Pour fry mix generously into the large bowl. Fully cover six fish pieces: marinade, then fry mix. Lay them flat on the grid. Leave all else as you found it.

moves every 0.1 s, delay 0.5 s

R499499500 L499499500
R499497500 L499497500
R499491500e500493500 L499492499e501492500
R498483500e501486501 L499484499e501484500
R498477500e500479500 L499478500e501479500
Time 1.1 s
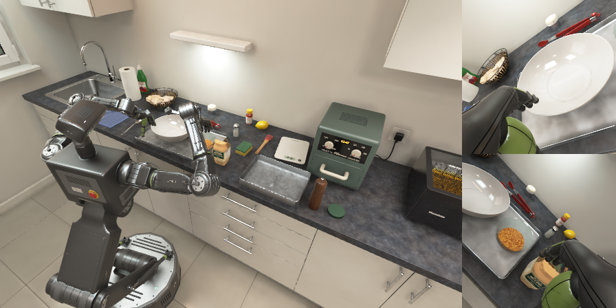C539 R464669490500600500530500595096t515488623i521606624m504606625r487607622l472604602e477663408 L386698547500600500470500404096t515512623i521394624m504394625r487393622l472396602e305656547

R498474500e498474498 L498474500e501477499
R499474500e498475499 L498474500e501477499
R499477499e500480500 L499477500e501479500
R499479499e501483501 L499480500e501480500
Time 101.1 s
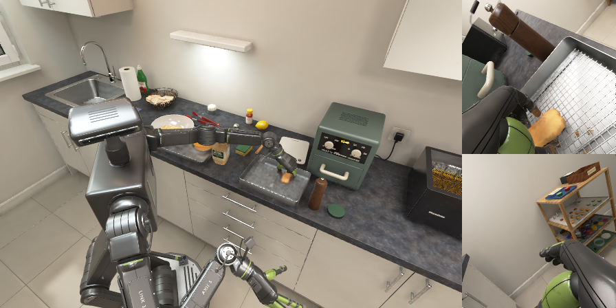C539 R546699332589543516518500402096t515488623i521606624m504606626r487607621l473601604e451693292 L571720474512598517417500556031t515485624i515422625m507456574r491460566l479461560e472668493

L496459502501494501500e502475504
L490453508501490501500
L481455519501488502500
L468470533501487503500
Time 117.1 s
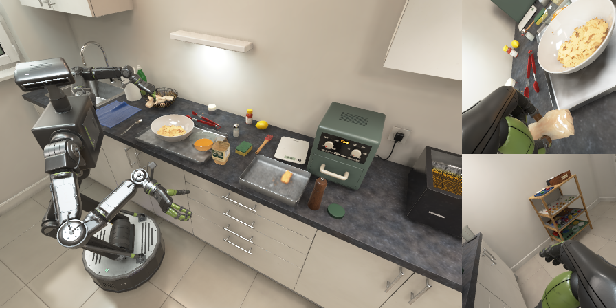C539 R457699416589542516517500401096t515488623i521606624m504606626r487607621l473601604e363694376 L372694626506598520404500528013t515472624i515434625m507455563r490457556l478458551e273647616

B524464500
B527458500
B530454500
B533450500
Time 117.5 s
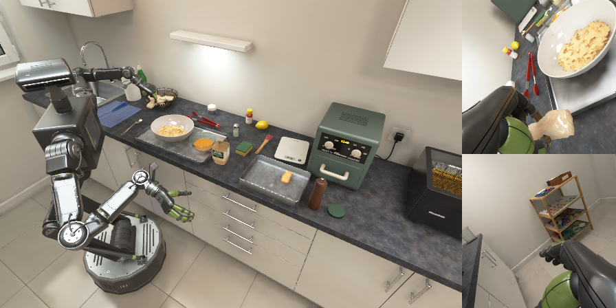C539 R461698413589542515517500401096t515488623i521606624m504606626r487607621l473601604e366693373 L376694622506598520404501528013t515472624i515435625m507455563r490457556l478458551e276647613

B535447500
B537445499
B538443499
B538442500
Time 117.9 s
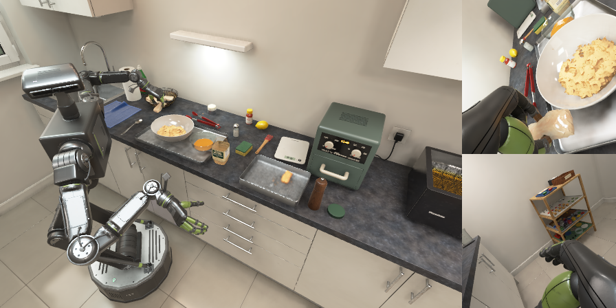C539 R476699398589542515517500401096t515488623i521606624m504606626r487607621l473601604e379693360 L391694608506598520404500528013t515472624i515435625m507455563r490457556l478458551e289647600

B538443500
B537445500
L499499500 B535447500
B533450500
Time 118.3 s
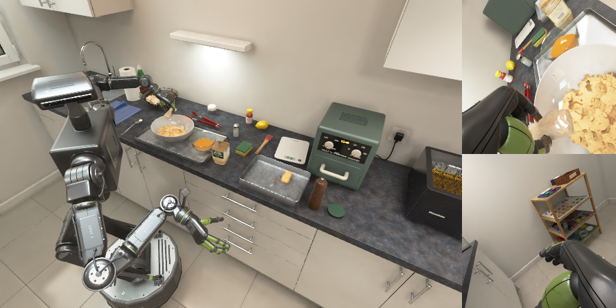C539 R497699378589542515517500401096t515488623i521606624m504606626r487607621l473601604e400693341 L412694588506598520404500528013t515472624i515435625m507455563r490457556l478458551e310647581

B530454500
B527458500
B524464500
B520470500
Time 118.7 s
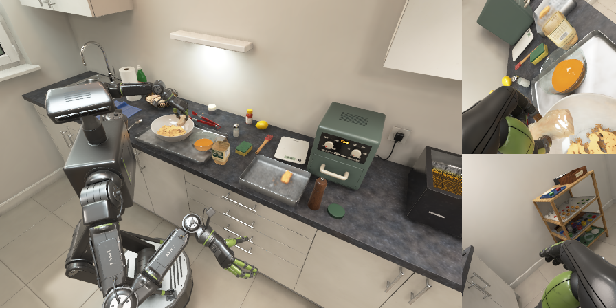C539 R519699357589543515517500401096t515488623i521606624m504606626r487607621l473601604e422694320 L434694567506598520404500528013t515472624i515435625m507455563r490457556l478458551e332647560

B515477500
B511484500
B506491500
hold
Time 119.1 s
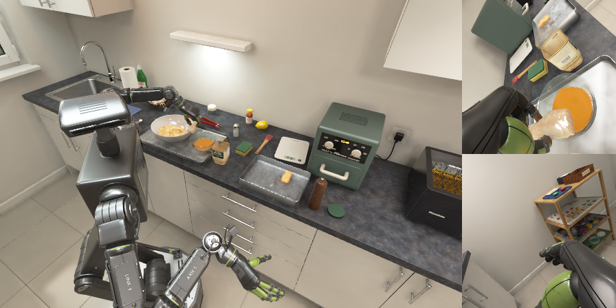C539 R534699342589543515517500401096t515488623i521606624m504606626r487607621l473601604e440694303 L450694552506598520404500528013t515472624i515435625m507455563r490457556l478458551e350647542

hold
hold
hold
hold
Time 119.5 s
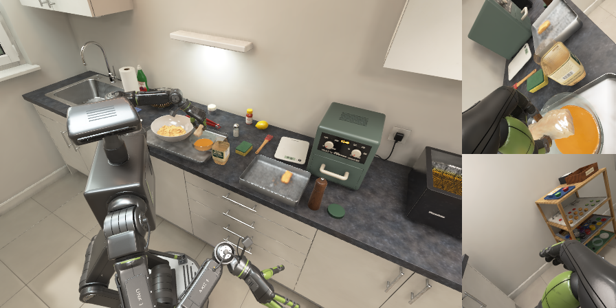C539 R544699333589543516517500401096t515488623i521606624m504606626r487607621l473601604e449694294 L459693543506598520404500528013t515472624i515435625m507455563r490457556l478458551e359647533

hold
hold
hold
hold
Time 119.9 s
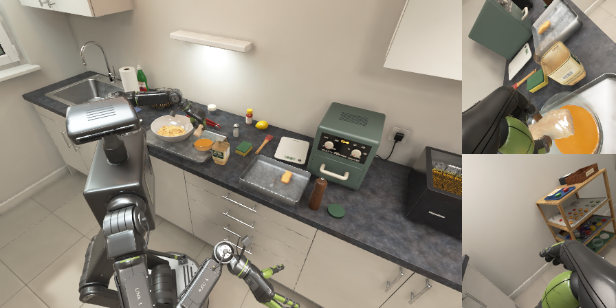C539 R544699333589542515517500401096t515488623i521606624m504606626r487607621l473601604e450694294 L459694543506598520404500528013t515472624i515435625m507455563r490457556l478458551e360647533

hold
hold
L503511499
L506524499
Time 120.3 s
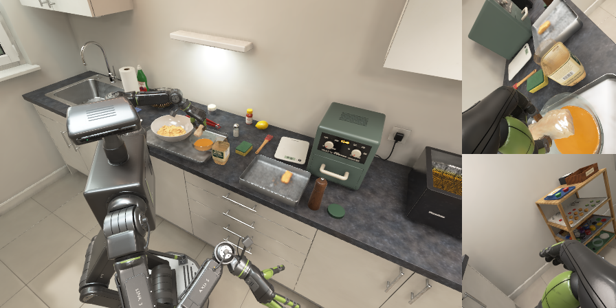C539 R544699333589543515517500401096t515488623i521606624m504606626r487607621l473601604e450694294 L459694543506598520404500528013t515472624i515435625m507455563r490457556l478458551e360647533

L505534500
L503539500
L501538500
L500532500
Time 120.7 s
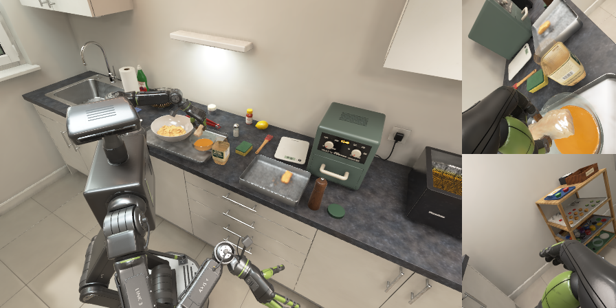C539 R544699333589542515517500401096t515488623i521606624m504606626r487607621l473601604e450694294 L459694543506598520404500528012t515472624i515435625m507455563r490457556l478458551e360647533

L500524499
L500517498
L500508499
hold
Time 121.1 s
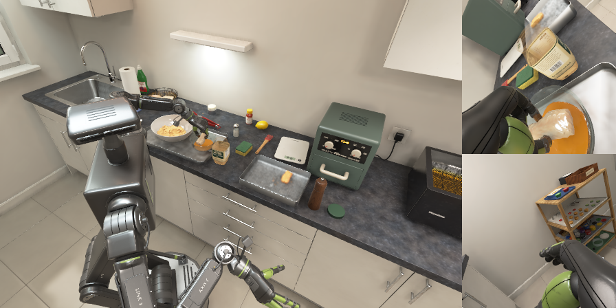C539 R544699333589542515517500401096t515488623i521606624m504606626r487607621l473601604e450694294 L461710543506598520404500528012t515472624i515435625m507455563r490457556l478458551e363647534

L499499500
hold
hold
hold
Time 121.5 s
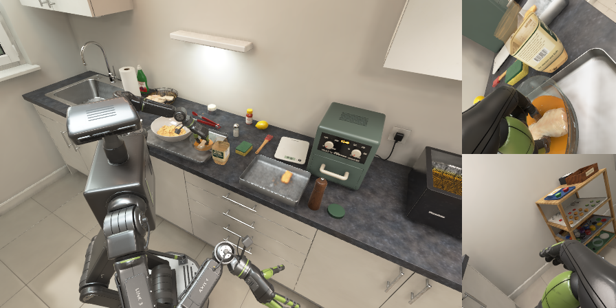C539 R544699333589542515517500401096t515488623i521606624m504606626r487607621l473601604e450694294 L461720543506598520404500528012t515472624i515435625m507455563r490457556l478458551e365647536

Li501509498
Lt500497499i500502499m500501503r500501502l501501502
Lt500509501i500491501m500502507r500502507l501502505
Lt500515501i500486501m499500508r500502508l501503506
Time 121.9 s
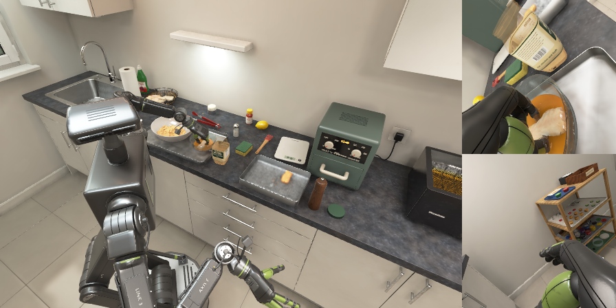C539 R544699333589542515517500401096t515488623i521606624m504606626r487607621l473601604e450694294 L461720543506598520404500528012t515472624i515435625m507455563r490457556l478458551e366647536

Lt500514500i500487500m499500506l501502506
Lm500500505r500501504l500501504
Lt500503500i500497500r500500502l500500502
Lm500500502l500500501
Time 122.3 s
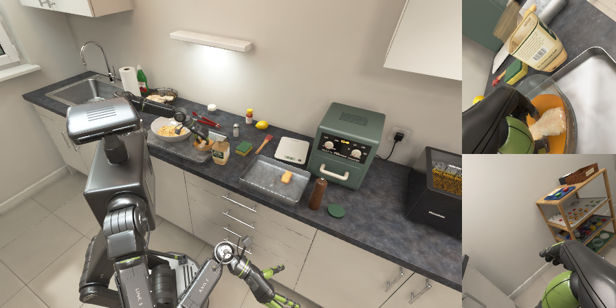C539 R544699333589542515517500401096t515488623i521606624m504606626r487607621l473601604e450694294 L461720543506598520404500528014t515473624i515432625m507456564r490458557l478459552e366647536

Li500501500r500500501
hold
L500497499
L500490499
